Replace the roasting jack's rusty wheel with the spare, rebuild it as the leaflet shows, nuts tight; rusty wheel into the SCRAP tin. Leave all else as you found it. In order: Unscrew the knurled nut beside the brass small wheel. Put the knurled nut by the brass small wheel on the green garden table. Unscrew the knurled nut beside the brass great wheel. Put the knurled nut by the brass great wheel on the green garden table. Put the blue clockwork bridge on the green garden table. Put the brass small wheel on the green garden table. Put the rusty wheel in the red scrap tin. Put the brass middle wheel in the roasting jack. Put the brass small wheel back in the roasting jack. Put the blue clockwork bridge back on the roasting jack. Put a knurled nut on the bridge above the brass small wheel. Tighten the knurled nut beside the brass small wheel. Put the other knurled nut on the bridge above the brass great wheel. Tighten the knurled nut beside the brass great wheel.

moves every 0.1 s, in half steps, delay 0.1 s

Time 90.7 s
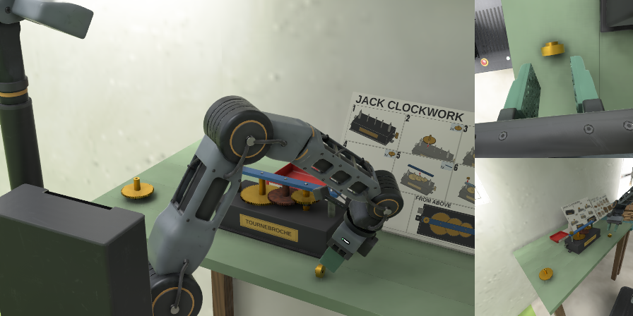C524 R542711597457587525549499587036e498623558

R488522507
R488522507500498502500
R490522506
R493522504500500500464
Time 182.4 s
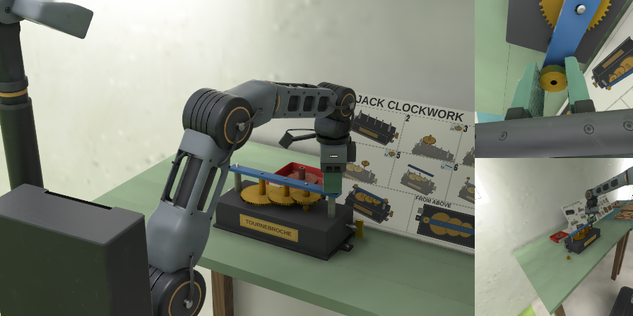C524 R546688632500600500518500598026e489623572

R500504498500612500500
R500504498502612500500
R500504498501612502500
R500504498501612502500
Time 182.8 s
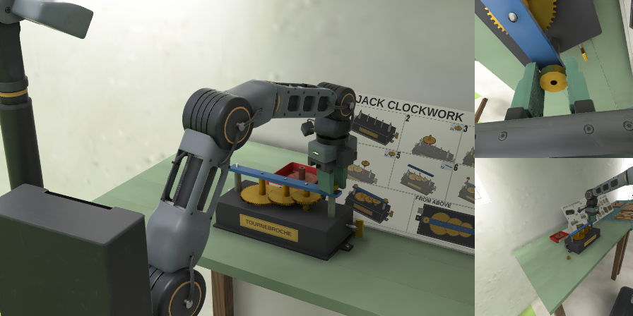C524 R546688632500600500585500552026e489623572

R500504498502612500500
R500504498502612500500
R500504500501612502500
R500504500501610502500
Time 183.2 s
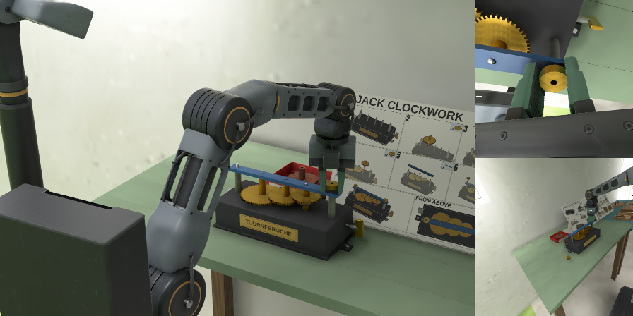C524 R546688632500600500596500472026e489623572

R500504500502610500500
R500504500502612500500
R500504500501612502500
R500504500501612502500
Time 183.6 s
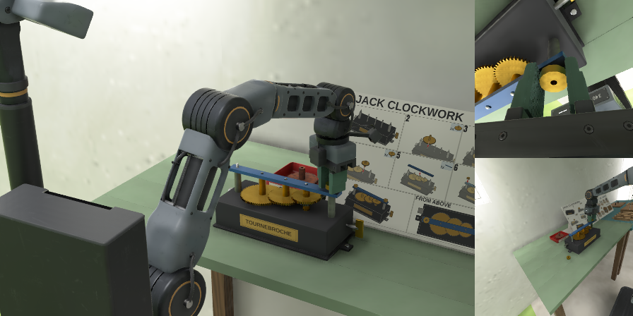C524 R546688632501600500543499410026e489623572

R500504500502612500500
R500504500502610500500
R500504500502610500500
R500504500502612500500
